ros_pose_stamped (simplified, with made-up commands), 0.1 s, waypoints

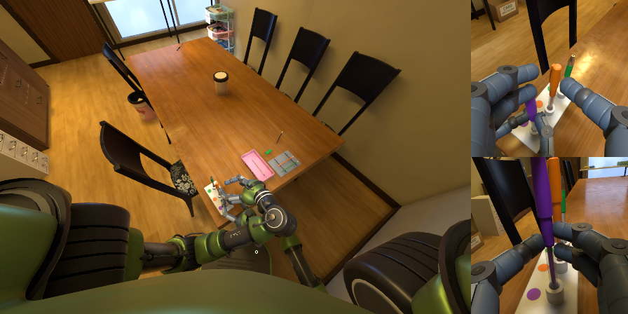R 301 64 91, 61 79 1, 79 -61 0, 5, tips 0 -12 145, 12 10 146, -12 10 146. L 321 62 183, 26 85 -45, 96 -30 -1, 20, tips 0 19 145, 12 -18 146, -12 -19 148. Base. Camera 99 5 741, 54 5 -84, 9 -100 0
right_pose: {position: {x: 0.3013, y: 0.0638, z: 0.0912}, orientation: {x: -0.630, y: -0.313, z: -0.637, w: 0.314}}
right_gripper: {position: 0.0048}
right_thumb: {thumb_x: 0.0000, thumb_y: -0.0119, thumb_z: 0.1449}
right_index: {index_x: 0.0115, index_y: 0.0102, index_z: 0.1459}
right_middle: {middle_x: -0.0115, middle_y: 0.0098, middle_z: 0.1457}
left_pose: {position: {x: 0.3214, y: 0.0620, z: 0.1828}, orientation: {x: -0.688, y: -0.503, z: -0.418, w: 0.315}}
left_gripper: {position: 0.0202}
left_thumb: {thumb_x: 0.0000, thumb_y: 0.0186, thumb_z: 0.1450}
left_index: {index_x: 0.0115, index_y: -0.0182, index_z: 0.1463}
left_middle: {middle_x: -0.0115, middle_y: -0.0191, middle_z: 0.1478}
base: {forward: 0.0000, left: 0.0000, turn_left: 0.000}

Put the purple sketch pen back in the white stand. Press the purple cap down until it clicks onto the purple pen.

right_pose: {position: {x: 0.3022, y: 0.0632, z: 0.0908}, orientation: {x: -0.632, y: -0.313, z: -0.636, w: 0.314}}
right_gripper: {position: 0.0000}
right_thumb: {thumb_x: 0.0000, thumb_y: 0.0043, thumb_z: 0.1381}
right_index: {index_x: 0.0115, index_y: -0.0012, index_z: 0.1418}
right_middle: {middle_x: -0.0115, middle_y: -0.0029, middle_z: 0.1406}
left_pose: {position: {x: 0.3213, y: 0.0634, z: 0.1817}, orientation: {x: -0.686, y: -0.505, z: -0.419, w: 0.314}}
left_gripper: {position: 0.0148}
left_thumb: {thumb_x: 0.0000, thumb_y: 0.0137, thumb_z: 0.1430}
left_index: {index_x: 0.0115, index_y: -0.0142, index_z: 0.1453}
left_middle: {middle_x: -0.0115, middle_y: -0.0125, middle_z: 0.1453}
base: {forward: 0.0005, left: -0.0005, turn_left: 0.000}
